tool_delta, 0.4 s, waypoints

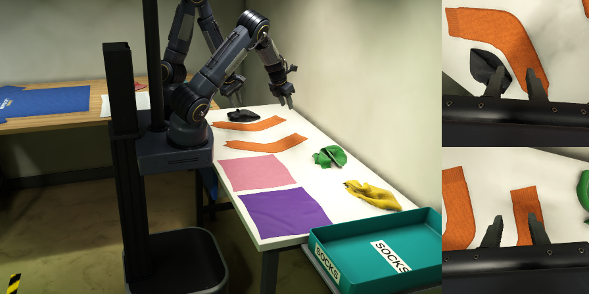R 300 593 1640, 35 90 25, 58 0 -81, 39. L 79 627 1752, 28 94 22, -69 35 -63, 34. Base. Camera 1568, 0 44 90, 100 -1 0

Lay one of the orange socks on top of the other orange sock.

R540397578503507494503 L451522532480490468505 B500500500
